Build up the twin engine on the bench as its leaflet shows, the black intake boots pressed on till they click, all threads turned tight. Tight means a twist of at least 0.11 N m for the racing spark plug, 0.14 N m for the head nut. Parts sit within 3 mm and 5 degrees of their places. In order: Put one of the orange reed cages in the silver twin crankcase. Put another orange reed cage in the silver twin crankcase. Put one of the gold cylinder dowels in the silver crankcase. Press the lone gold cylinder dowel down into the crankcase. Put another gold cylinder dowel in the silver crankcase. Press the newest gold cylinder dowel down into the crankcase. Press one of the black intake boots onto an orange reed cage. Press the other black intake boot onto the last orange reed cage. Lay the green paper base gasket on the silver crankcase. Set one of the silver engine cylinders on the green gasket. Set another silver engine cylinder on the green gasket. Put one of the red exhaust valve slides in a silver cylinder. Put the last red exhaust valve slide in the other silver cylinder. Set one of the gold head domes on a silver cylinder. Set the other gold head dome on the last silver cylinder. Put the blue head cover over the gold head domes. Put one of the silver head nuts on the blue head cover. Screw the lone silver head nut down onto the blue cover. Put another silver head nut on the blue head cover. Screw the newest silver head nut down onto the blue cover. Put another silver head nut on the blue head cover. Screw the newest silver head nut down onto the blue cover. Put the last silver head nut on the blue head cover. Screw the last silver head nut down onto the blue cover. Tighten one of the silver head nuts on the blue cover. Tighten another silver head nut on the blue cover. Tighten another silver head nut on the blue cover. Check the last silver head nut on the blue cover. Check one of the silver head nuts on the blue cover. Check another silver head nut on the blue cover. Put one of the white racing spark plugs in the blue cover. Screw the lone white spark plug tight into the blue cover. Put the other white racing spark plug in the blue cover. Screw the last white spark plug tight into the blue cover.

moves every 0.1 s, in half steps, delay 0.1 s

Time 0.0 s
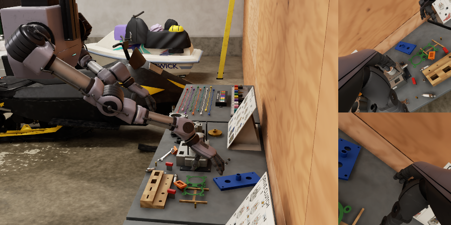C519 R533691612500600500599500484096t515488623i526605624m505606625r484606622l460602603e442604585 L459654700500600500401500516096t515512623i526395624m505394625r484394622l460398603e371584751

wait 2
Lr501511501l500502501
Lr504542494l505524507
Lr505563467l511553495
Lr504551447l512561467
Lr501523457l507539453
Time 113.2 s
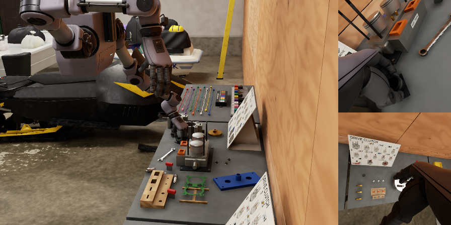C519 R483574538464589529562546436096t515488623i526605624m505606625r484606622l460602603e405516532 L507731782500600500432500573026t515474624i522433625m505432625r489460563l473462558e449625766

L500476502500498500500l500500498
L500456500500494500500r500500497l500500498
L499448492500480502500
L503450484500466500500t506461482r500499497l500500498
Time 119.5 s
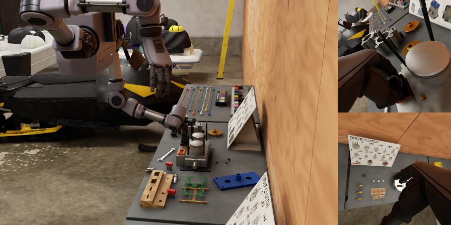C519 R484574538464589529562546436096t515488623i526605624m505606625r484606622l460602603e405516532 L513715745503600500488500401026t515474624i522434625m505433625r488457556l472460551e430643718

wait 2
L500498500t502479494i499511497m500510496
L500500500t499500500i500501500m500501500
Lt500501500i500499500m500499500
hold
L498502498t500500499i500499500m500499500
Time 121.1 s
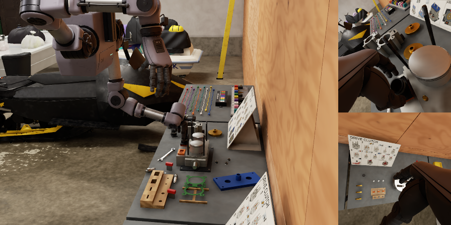C519 R483574538464589529562546436096t515488623i526605624m505606625r484606622l460602603e405516532 L513710745503600500488500401047t515483625i523423626m505419625r489460565l473463559e429643719

L496474520
L492484549t500501500i500499500m500501500
L484492581500498502500
L480496602
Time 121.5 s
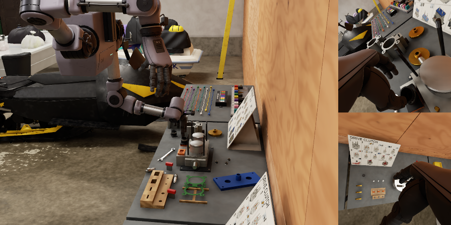C519 R483574538464589529562546436096t515488623i526605624m505606625r484606622l460602603e405516532 L512705752503600500488500401049t515486625i523421625m505421626r489460566l473463559e427643723

L477498614500496502500
L473500620
L475500620
L477500616500498500500
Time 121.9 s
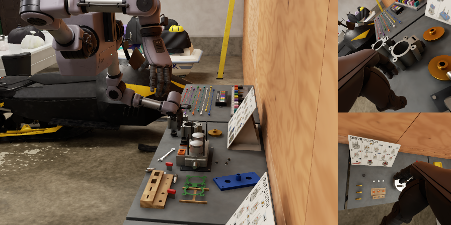C519 R483574538464589529562546436096t515488623i526605624m505606625r484606622l460602603e405516532 L507705776502600500490500401050t515486625i523421625m505421625r489460566l473463559e424639743

L475500616500496502500
L477502616
L478520608502496502500
L481546590
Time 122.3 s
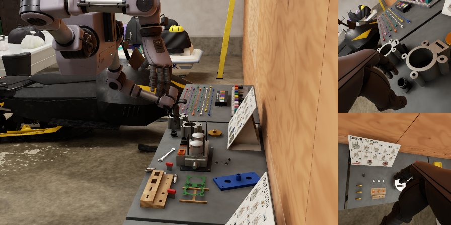C519 R483574538464589529562546436096t515488623i526605624m505606625r484606622l460602603e405516532 L502706801500600500492500400050t515486625i523421625m505421625r489460566l473463559e422631762

L488564557500498500500
L494566525
L498550502
L502524494
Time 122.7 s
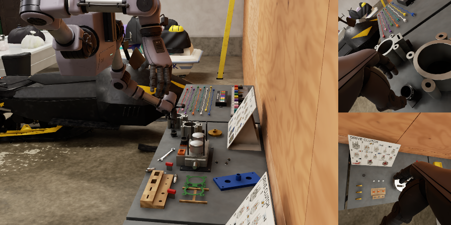C519 R483574538464589529562546436096t515488623i526605624m505606625r484606622l460602603e405516532 L499718812500600499494499400050t515486625i523421625m505421625r489460566l473463559e428631763

hold
L500502500
hold
hold
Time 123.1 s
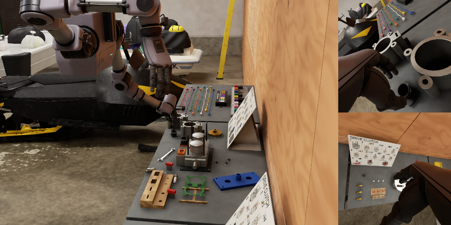C519 R483574538464589529562546436096t515488623i526605624m505606625r484606622l460602603e405516532 L499720811500600500493500400050t515486625i523421625m505421625r489460566l473463559e430632761

hold
L500514498
L500530498
L500538496
L500536498t500498500i500502500m500502500
